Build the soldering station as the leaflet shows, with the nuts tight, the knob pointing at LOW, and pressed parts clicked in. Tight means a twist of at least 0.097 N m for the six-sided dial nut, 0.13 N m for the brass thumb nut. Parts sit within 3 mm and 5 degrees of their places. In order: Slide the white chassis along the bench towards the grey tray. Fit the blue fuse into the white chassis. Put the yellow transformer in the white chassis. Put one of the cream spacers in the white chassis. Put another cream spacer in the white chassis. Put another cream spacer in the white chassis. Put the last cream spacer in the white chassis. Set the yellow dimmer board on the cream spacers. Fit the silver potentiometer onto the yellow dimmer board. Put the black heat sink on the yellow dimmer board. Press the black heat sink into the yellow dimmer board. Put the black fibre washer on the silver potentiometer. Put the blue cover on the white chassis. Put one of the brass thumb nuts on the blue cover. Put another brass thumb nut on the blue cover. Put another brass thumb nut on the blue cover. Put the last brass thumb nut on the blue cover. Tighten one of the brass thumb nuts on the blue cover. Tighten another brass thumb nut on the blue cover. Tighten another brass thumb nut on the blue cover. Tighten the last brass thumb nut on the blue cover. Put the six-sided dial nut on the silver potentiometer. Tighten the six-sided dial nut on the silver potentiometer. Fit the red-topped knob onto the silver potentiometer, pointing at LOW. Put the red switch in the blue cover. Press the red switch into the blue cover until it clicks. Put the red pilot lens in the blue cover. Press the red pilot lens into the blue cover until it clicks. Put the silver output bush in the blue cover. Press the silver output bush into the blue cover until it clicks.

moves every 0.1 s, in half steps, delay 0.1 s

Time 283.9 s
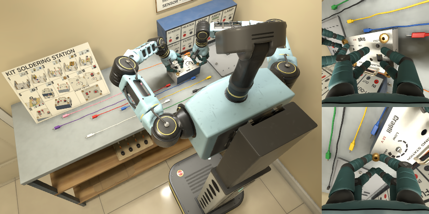C557 R544721466505600507421500561012t518487631i519515631m481507631r481495631e615659444 L511720457547587516418550472023t519519631i519480631m481481631r481519631e458646381

R509500482500652500500 Lr500520503
R505500480500652500500 Lt501519504
R501500479500652500500
R497500479499652502500
R494500480499652502500e501508498 Lr500520503
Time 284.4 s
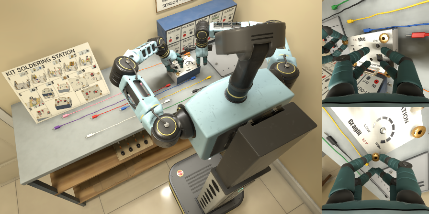C557 R545721462509600500513499599012t518487631i519515631m481507631r481495631e614661444 L511720457547587516418550472023t519519631i519480631m481481631r481519631e458647381

R490500482499652502500e500502500 Lt500520503
R486500484498648499500t500506498i500491497m500491496r500509496
R486500489498630499500t500502499i500497499m500497499r500503499 Lr500520503
R488500493498600499500t500499500i500501500m500501500r500499500
R495500497500544500500t500498500i500504500m500503500r500497500
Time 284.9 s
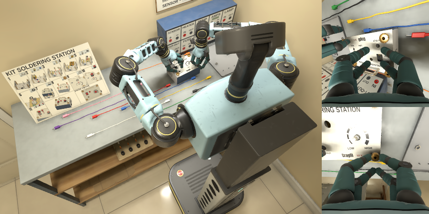C557 R543721459504600492589500545013t519485631i519515631m481507631r481495631e614662444 L511720457547587516418550472023t519519631i519480631m481481631r481519631e458647381

R502498501500486500500t500496500i500506500m500505500r500495500
R507498507500430500500t500495499i500507500m500510499r500488499
R511498509500388500500t500495499i500502500m500509500r500489500e500494500
R512500515500364500500t500499500i500499500e500492500 Lt500520503
R511500516500354500500t500502500e500490500 Lr500520503
